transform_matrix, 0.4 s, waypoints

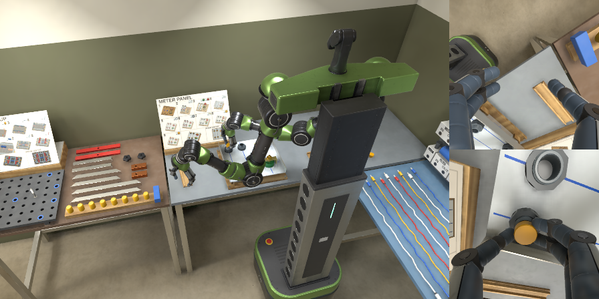R 443 327 99, 0 0 -100, -93 -36 0, 20, tips 0 -19 144, 12 18 146, -12 18 146. L 152 636 200, 0 0 -100, 67 74 0, 64, tips 0 41 145, 12 -40 146, -12 -40 146. Base. Camera -975 705 1423, 71 -18 -68, -26 -97 -2
right matrix: 0.357 -0.934 0.001 0.443 -0.934 -0.357 0.001 0.327 -0.001 -0.002 -1.000 0.099; gripper: 0.020; thumb: 0.000 -0.019 0.144; index: 0.012 0.018 0.146; middle: -0.012 0.018 0.146
left matrix: -0.740 0.672 -0.003 0.152 0.672 0.740 -0.001 0.636 0.002 -0.003 -1.000 0.200; gripper: 0.064; thumb: 0.000 0.041 0.145; index: 0.012 -0.040 0.146; middle: -0.012 -0.040 0.146
base: 0.000 0.000 0.000

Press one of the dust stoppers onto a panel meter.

right matrix: 0.357 -0.934 -0.001 0.443 -0.934 -0.357 -0.002 0.327 0.002 0.001 -1.000 0.089; gripper: 0.004; thumb: 0.000 0.006 0.132; index: 0.012 -0.004 0.136; middle: -0.012 -0.004 0.137
left matrix: -0.741 0.672 -0.003 0.152 0.672 0.741 -0.001 0.635 0.002 -0.003 -1.000 0.201; index: 0.012 -0.040 0.147
base: 0.001 0.000 0.000
